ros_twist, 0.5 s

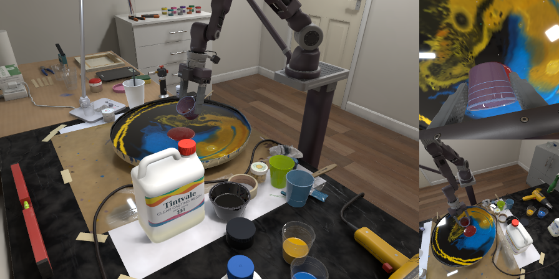R 524 -121 153, 22 6 -97, -26 97 0, 66. Camera 1011 755 621, -47 -72 -51, -84 54 0

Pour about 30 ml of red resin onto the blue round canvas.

twist: {linear: {x: 0.005, y: 0.003, z: 0.019}, angular: {x: 0.16, y: -0.59, z: 0.00}}
gripper: {position: 0.064}
